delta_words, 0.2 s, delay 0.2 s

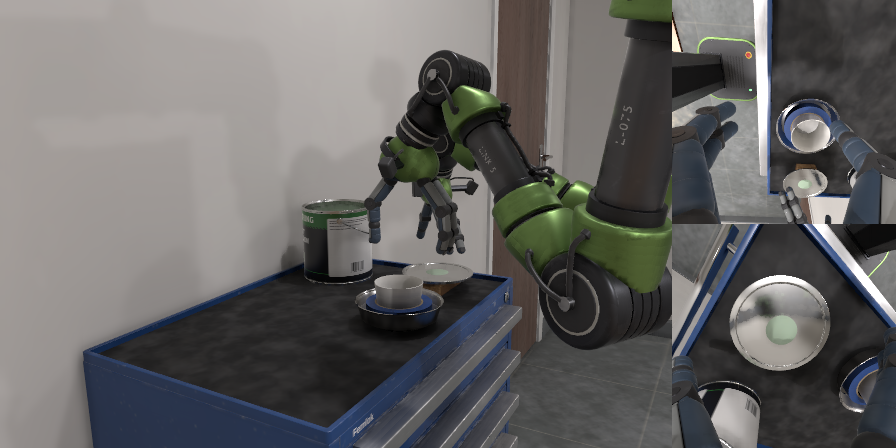R 192 296 1178, 1 100 -8, 19 -8 -98, 126, tips 0 -100 129, 12 99 132, -12 99 132. L 103 208 883, 0 100 0, -82 0 57, 100, tips 0 59 145, 12 -58 146, -12 -58 147. Camera 382, -1 20 98, 100 3 0

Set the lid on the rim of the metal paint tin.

R right 1 down 10 away 1t500503501i500498500m500498500 L right 0 open 1t500500500i500500501m500500500
